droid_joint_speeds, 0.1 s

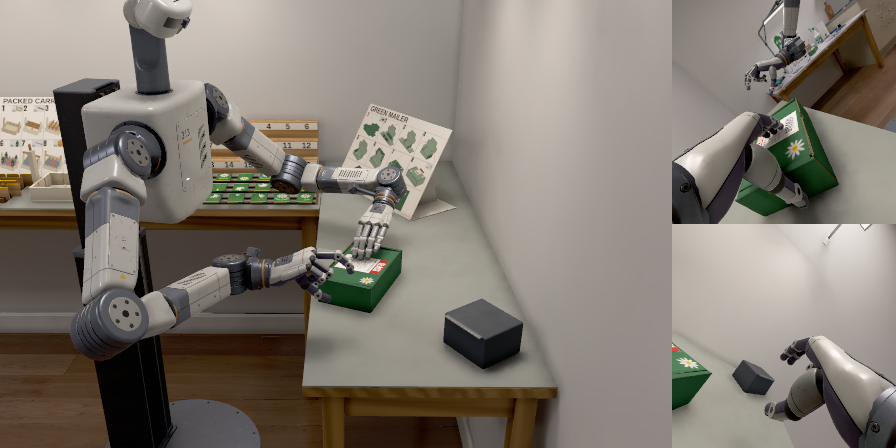R joints 28 55 -76 130 122 66 -80, 484 -145 936, 82 13 -56, 56 8 83, 70, tips 15 4 125, 23 89 125, 7 89 125, -10 40 66, -21 39 59. L joints 32 34 -29 81 103 -87 -81, 498 155 855, -8 -40 -91, 17 90 -41, 96, tips 15 13 123, 21 -106 124, 4 -106 125, -13 -107 122, -28 -105 102. Torso joints 701. Base. Camera 711 -1308 1594, -18 90 -40, 98 19 0

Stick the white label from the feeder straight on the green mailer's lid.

[-0.01, 0.02, 0.00, -0.01, -0.02, -0.01, 0.04, 0.27, 0.000, 0.000, 0.000, 0.000, 0.000, 0.000, 0.000, 0.000, 0.000, 0.000, 0.000, 0.000, 0.000, 0.000, 0.000, -0.12, 0.12, 0.06, 0.27, 0.04, 0.03, 0.13, 0.00, 0.000, 0.000, 0.000, 0.000, 0.000, 0.000, 0.000, 0.000, 0.000, 0.000, 0.000, 0.000, 0.000, 0.000, 0.000, 0.000, 0.000, 0.000, 0.00]
